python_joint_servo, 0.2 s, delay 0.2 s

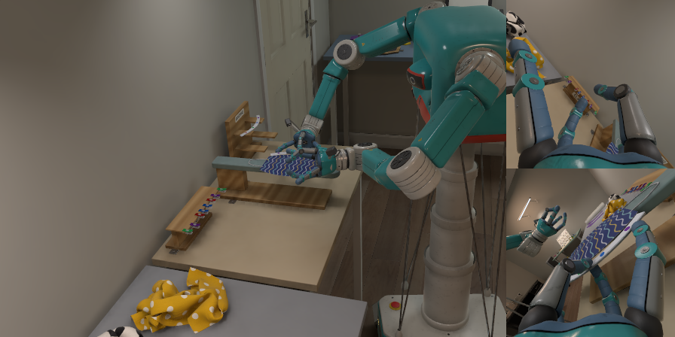R joints 67 28 -124 56 -117 -65 23, 509 -65 127, 20 98 -1, 0 -1 -100, 0, tips 0 -5 122, 76 0 121, 0 6 122, -76 0 122. L joints 43 53 -78 118 -38 -87 -75, 520 267 256, 98 17 1, 0 -1 100, 18, tips 0 16 123, 94 0 111, 0 -16 123, -94 0 111. Torso joints 558. Base. Camera 423 1611 988, 13 -87 -48, -99 -9 -10
right.servo_j([1.163, 0.493, -2.170, 0.986, -2.038, -1.133, 0.397])
right.gripper.move(0.000)
right.move_thumb(0.000, -0.005, 0.122)
right.move_index(0.076, 0.000, 0.121)
right.move_middle(0.000, 0.006, 0.122)
right.move_ring(-0.076, 0.000, 0.122)
left.servo_j([0.759, 0.931, -1.360, 2.061, -0.660, -1.518, -1.318])
left.gripper.move(0.018)
left.move_thumb(0.000, 0.016, 0.123)
left.move_index(0.094, 0.000, 0.111)
left.move_middle(0.000, -0.016, 0.123)
left.move_ring(-0.094, 0.000, 0.111)
torso.move(0.558)
base.move(0.000, 0.000, 0.000)

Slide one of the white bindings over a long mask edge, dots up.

right.servo_j([1.165, 0.471, -2.163, 0.970, -2.033, -1.120, 0.403])
right.move_thumb(0.000, 0.018, 0.104)
right.move_index(0.075, 0.000, 0.121)
right.move_middle(0.000, -0.025, 0.094)
left.gripper.move(0.019)
left.move_index(0.097, 0.000, 0.108)
left.move_middle(0.000, -0.016, 0.124)
left.move_ring(-0.097, 0.000, 0.108)
